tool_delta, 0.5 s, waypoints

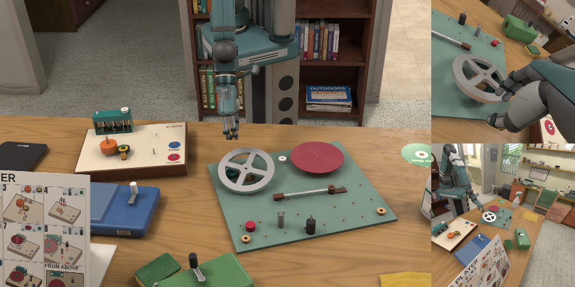R 4 814 1234, 14 99 -4, -25 0 -97, 31, tips 15 23 124, 24 70 125, 6 70 125. Base. Camera 924, -4 57 82, 100 6 0

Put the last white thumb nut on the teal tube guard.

R632493560505497467500t500499500i500500500m500500500 B500500500
